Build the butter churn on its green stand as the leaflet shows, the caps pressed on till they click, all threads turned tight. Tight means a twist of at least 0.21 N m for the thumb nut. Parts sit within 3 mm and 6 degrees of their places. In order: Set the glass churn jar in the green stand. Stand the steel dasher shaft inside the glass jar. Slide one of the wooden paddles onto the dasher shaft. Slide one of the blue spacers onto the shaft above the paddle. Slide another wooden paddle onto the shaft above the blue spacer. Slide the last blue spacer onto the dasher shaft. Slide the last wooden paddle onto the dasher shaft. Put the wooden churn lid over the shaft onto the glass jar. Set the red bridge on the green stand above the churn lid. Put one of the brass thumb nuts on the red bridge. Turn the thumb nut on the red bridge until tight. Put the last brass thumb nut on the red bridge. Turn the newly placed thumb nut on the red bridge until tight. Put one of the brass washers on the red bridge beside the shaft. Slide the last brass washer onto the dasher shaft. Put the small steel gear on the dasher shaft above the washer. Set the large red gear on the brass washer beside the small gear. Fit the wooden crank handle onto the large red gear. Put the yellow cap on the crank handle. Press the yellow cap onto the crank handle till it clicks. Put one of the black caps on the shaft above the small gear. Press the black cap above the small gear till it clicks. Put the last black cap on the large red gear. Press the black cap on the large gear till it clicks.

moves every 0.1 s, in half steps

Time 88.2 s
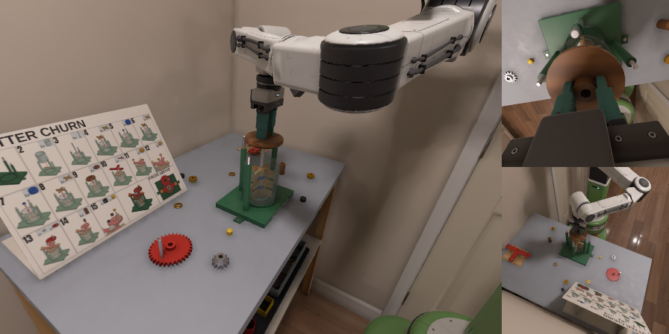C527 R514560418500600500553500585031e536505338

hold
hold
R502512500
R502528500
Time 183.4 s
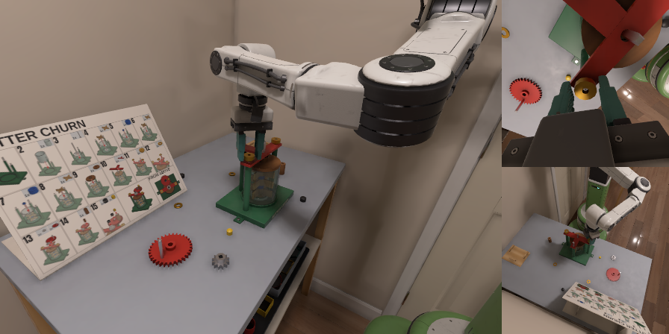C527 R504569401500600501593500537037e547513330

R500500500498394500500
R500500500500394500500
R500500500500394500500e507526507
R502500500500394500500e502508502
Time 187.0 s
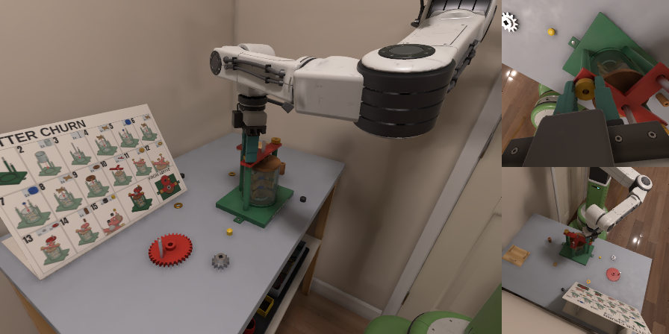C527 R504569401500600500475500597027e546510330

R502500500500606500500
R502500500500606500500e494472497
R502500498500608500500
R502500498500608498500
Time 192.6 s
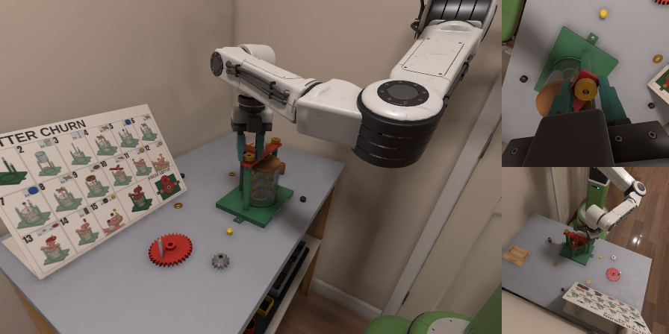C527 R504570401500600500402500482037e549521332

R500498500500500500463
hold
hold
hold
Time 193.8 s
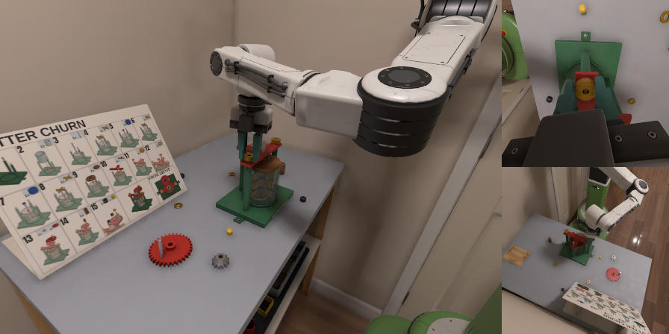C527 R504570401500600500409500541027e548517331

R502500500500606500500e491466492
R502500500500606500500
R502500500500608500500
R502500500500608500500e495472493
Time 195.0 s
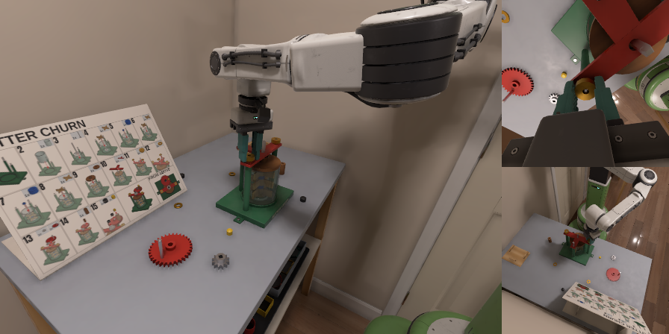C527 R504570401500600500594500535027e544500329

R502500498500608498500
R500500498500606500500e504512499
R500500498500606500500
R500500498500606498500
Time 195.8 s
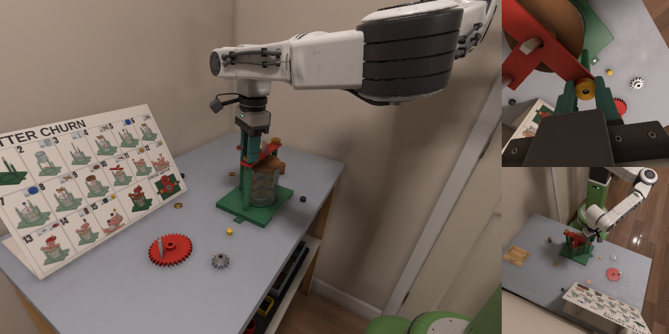C527 R504570401500600500534500406027e544499329

R500500498500606500500
R500500498500606500500e500498500
R500500500500606500500
R500500500500600500510
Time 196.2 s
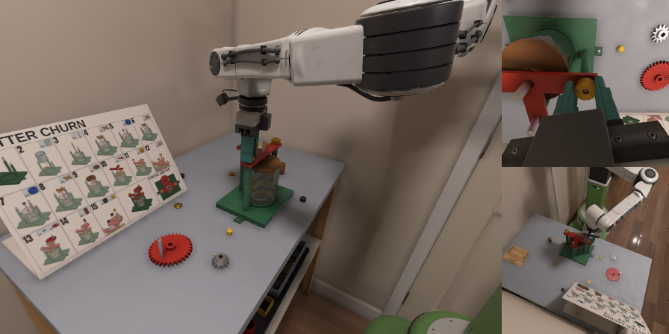C527 R504570401500600500459500409027e543498329

R500500500500564500500
R500500500500524500500
hold
hold
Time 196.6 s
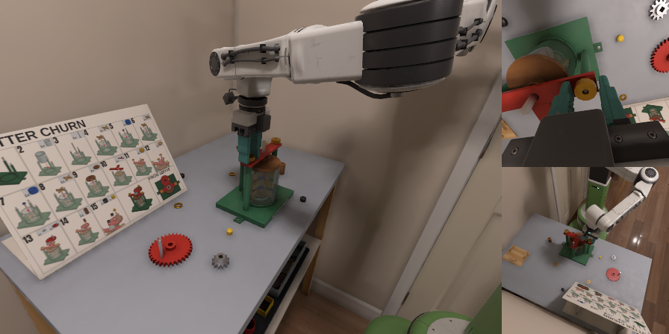C527 R504570401500600500442500419037e543497329

hold
R500498500500492500500
R500498500500456500500
R500500500500418500500
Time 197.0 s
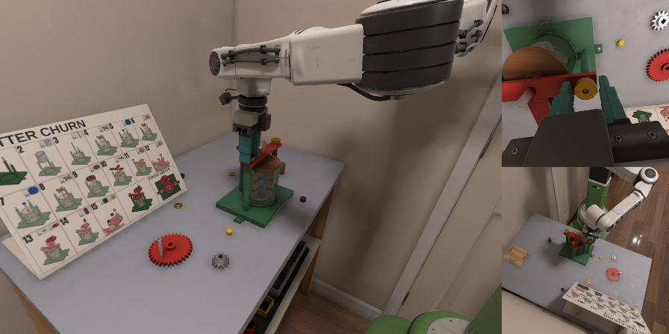C527 R504570401500600500461500408037e543498329

R502500500500398500500
R502500500500394500500e507518497
R500500498500394500500
R500500498498394500500
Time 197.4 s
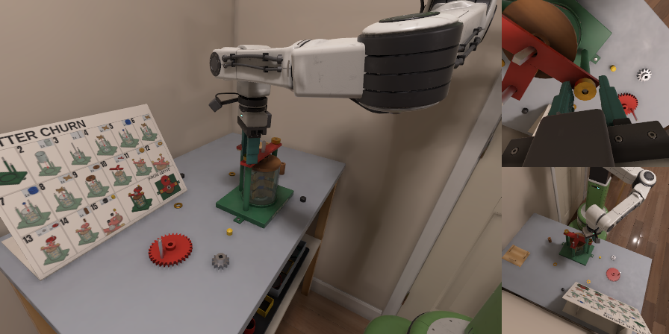C527 R504570401500600501527501404037e545502329

R500498500498392500500
R500498502500394500500e504520503
R500500500500394500500
R500500500500394500500
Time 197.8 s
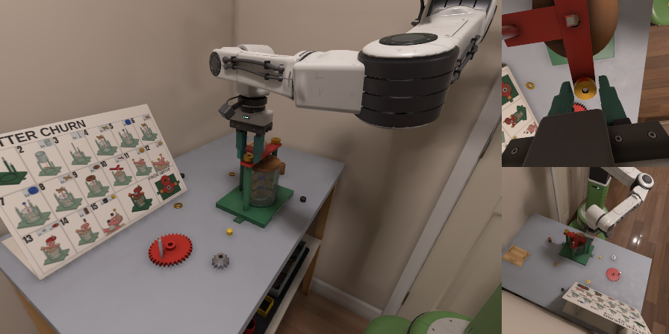C527 R504570401500600501592500460037e546507329

R502500500500394500500
R500500500498394500500e505526505
R500500500498394500500
R500498502500394500500
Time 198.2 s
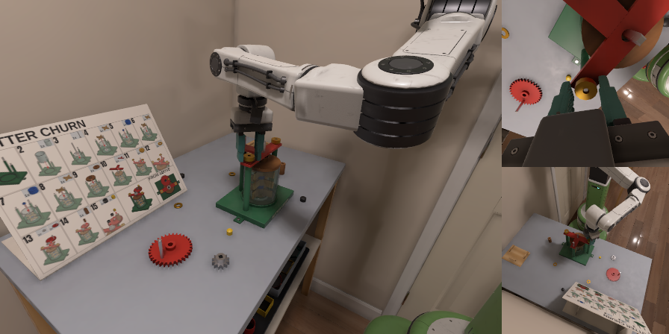C527 R504570401500600500593500536037e547513330

R502498500500392500500e507526505
R502500500498392500500
R500500500498394500500
R500500500500394500500e506516503
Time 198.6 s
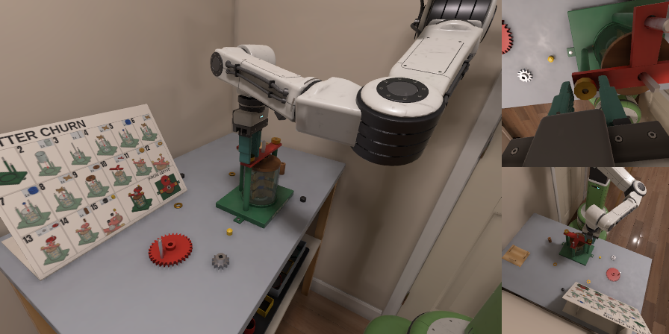C527 R504570401500600500549500587037e549520332

R500500498500394500500e502500498
R500500500500394500500e502502498
R500500500500394500500e498496500
R500498500498394500500
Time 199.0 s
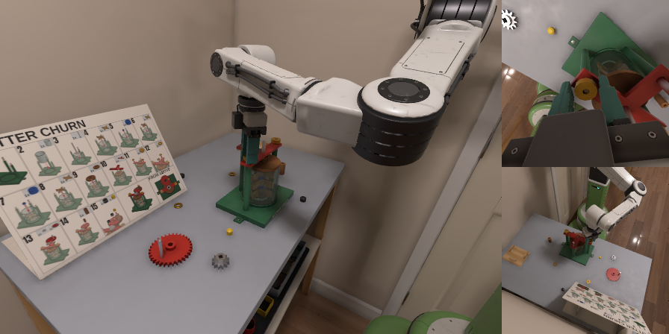C527 R504570401500600501473500596037e549520332

R502498500498394500500e498496500
R502500502500394500500e500498498
R500498500500394502500e504506499
R500500500500392500500e502502498
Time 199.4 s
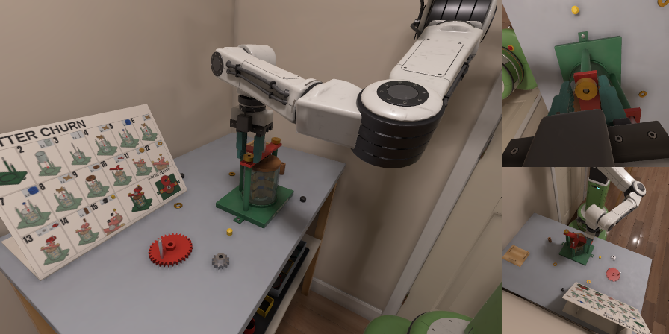C527 R504570401500600500408500540037e549521332

R500500500500392500500
R500500500500402500500e505518505
R500500500500438500500
hold
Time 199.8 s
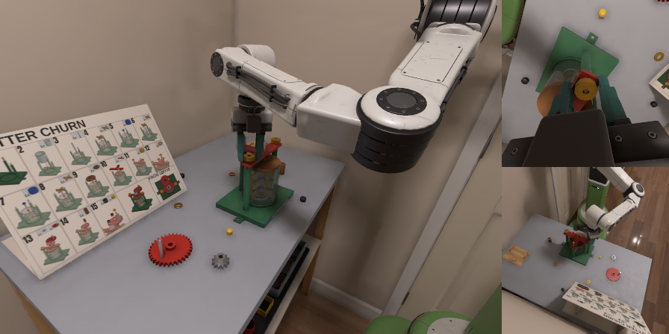C527 R504570401500600500401500485037e550523333

R500500500500496500500
R502500500500500500463
hold
R500498500
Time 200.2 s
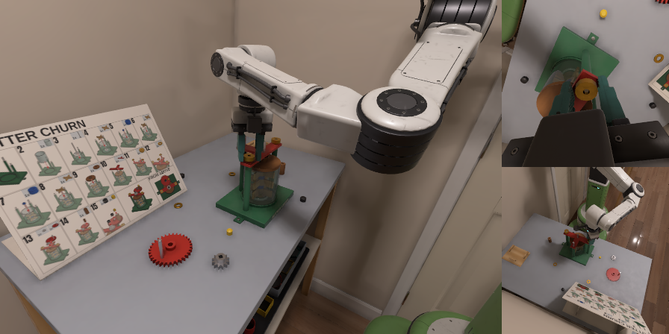C527 R504570401500600500401500483031e550523333

hold
hold
hold
hold
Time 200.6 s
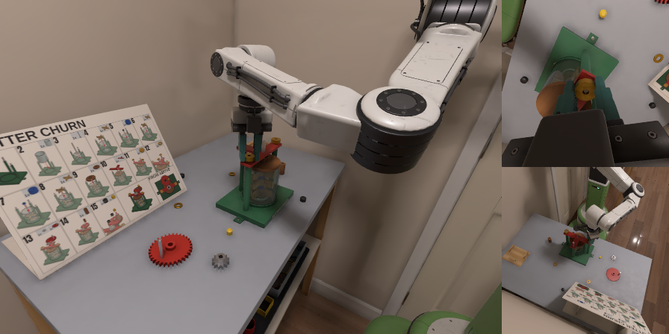C527 R504570401500600500401500483027e550523333

hold
R500498500500544500500
R500500500500590500500e492470490
R500500500500608500500
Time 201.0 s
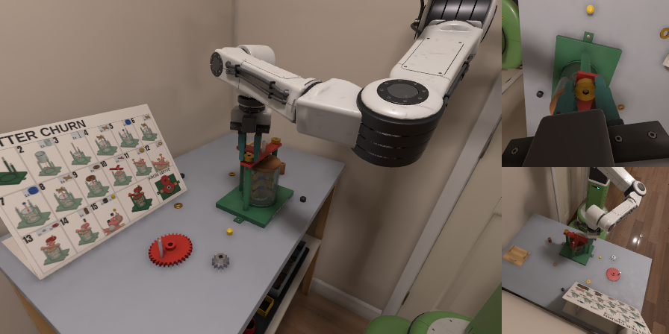C527 R504570401500600500403500525027e549520332

R502500500500610500500e492464490
R502500500500610500500
R502500500500610500500
R502500500500608500500e491468494
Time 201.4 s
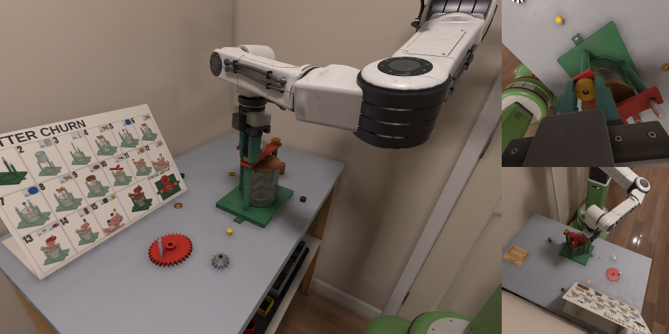C527 R504570401500600500451500587027e547514331

R502500500500608500500
R502500500500610500500
R502500500500610498500e495472493
R502500500500610498500
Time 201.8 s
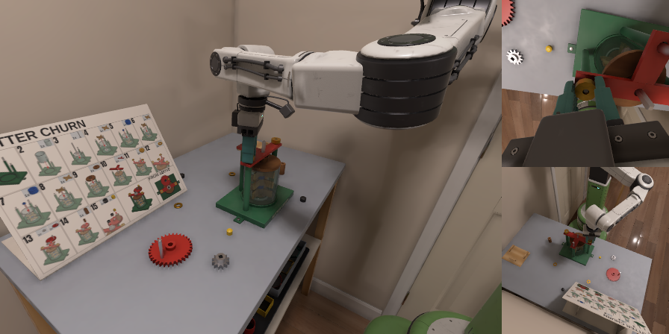C527 R504570401500600500519500598027e546507330

R502500498500610498500
R502500498500610498500e494474497
R502500498500610498500
R502500498500610498500
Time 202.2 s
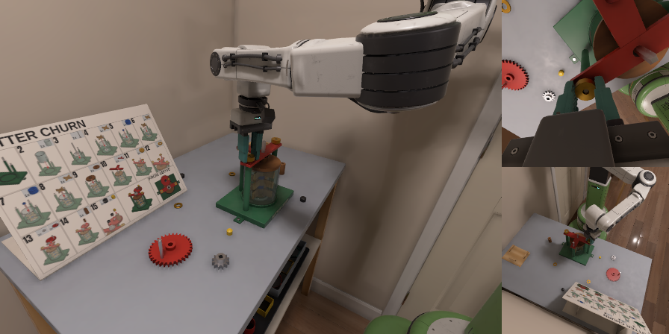C527 R504570401500600500589500545027e544502329

R502498498500608498500e496476497
R502498498500608498500
R500500498500610500500e500496500
R500500498500610500500e502512502
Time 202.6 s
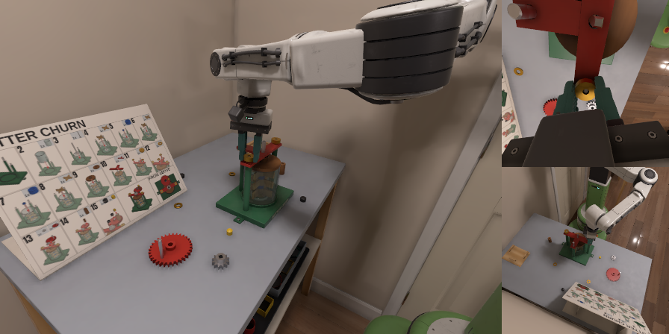C527 R504570401500600501594500467027e544499329

R500500498500610500500
R500500498500610500500
R500500498500606500500
R500500498500586500500e502508500
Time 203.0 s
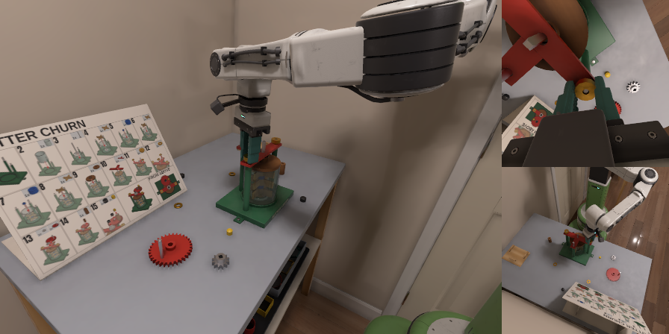C527 R504570401500600501544501410027e543498329

R500498498500564500500e504518501
R500498498500554500500
R500498498500548500500
R500498498500530500500
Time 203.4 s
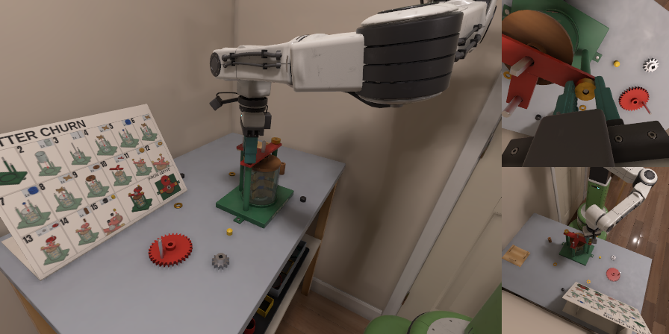C527 R504570401500600501508501400027e544500329

hold
hold
R500498500500508500500
R500498500500518500500
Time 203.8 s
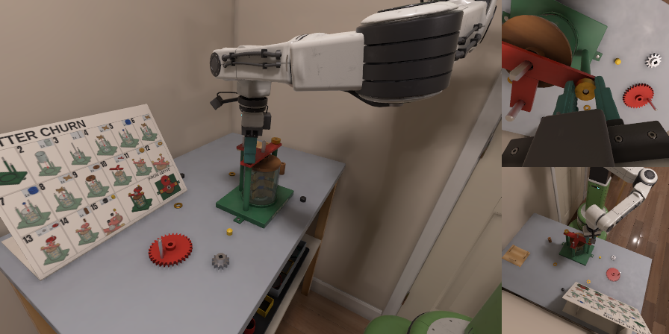C527 R504570401500600501501501400027e544500329

R500498500500520500500
R500498500500518500500
R500498498500512500500
hold
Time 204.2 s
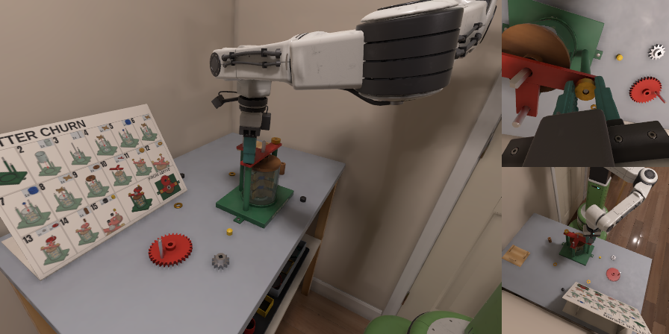C527 R504570401500600501490501401027e544499329

hold
R500498500500508500500
R500498500500516500500
R500498500500520500500
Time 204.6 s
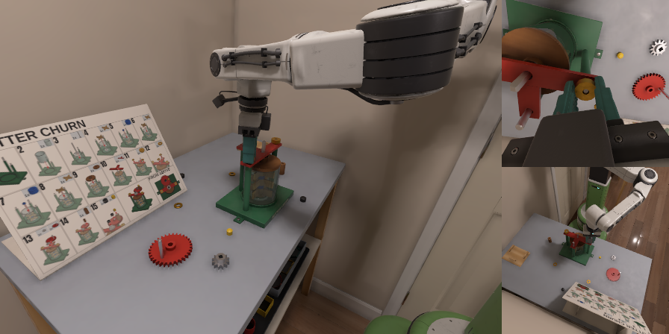C527 R504570401500600501484501401027e544499329

R500498500500520500500
hold
R500498500500506500500
hold
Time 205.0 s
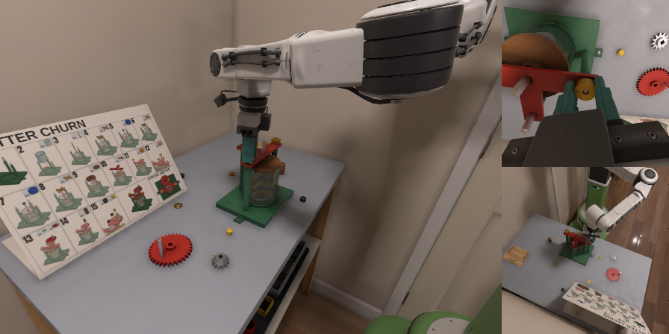C527 R504570401500600500476500403027e544499329

hold
R500498500500506500500
R500498500500510500500
hold
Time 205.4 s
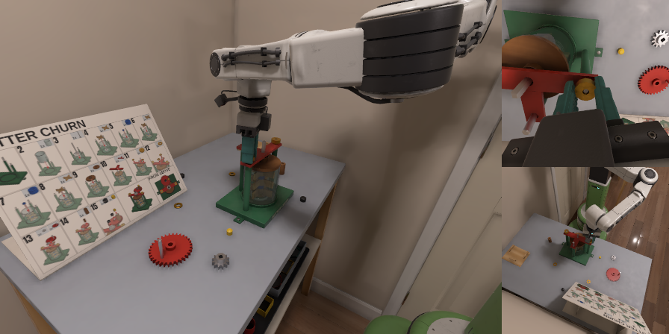C527 R504570401500600500472500404027e544499329

hold
R500498500500502500513
hold
hold
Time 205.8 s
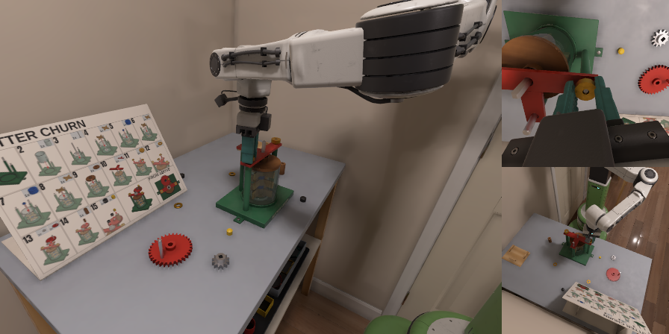C527 R504570401500600500472500404027e544499329

hold
hold
R500500500500502500500
hold
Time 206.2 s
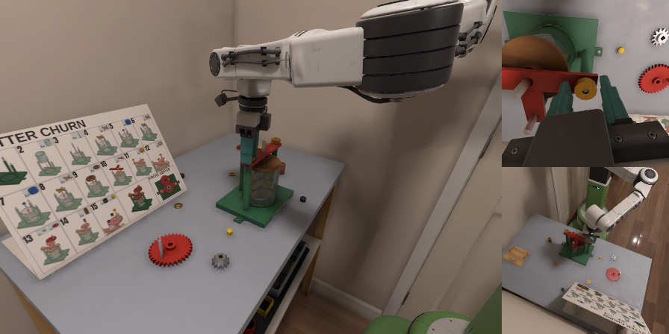C527 R504570401500600500471500404040e543498329

hold
R498482500e500496500
R494464501500496500500e498492502
R483462503500476500503e493496507
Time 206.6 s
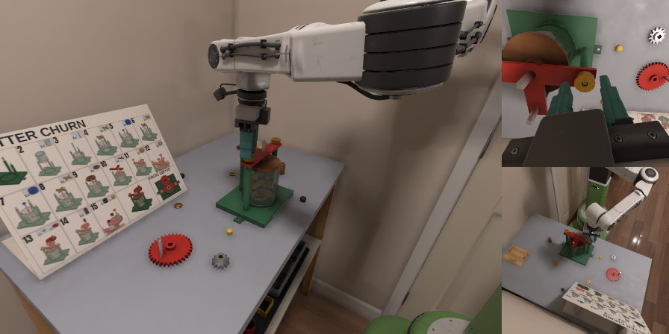C527 R503566401500600501472501404040e543497329

R473474503498452500500e490510510
R462486505500436500500
R458496506500428500500
R456502506500426500500
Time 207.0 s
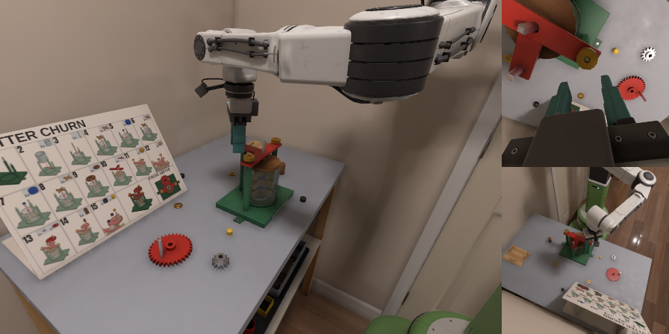C527 R495563402501600500522500402043e541500332

R456508508500426502500
R454518507500426502500
R452528507500426500500
R450542505498424500500
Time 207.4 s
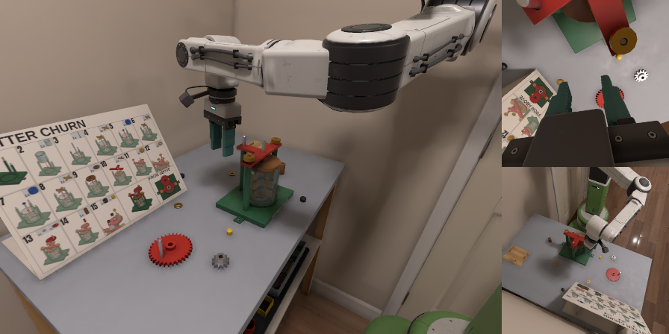C527 R485568403500600500570500428043e536505338

R452552507498424500500
R452558507500426502500
R452560507500426502500
R454560507500426502500
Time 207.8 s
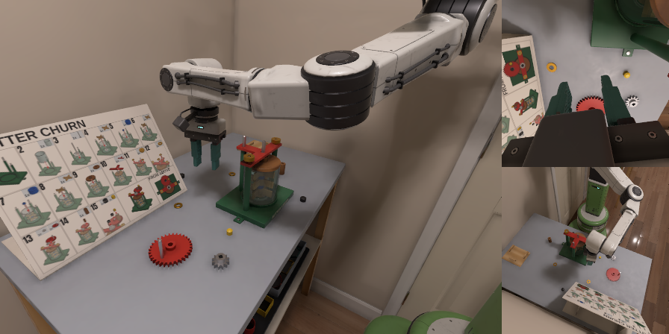C527 R474580405501600500597499476043e533513346

R454560507500426502500
R454558505500426502500
R452558505500426502500e483526546
R452558507500426502500
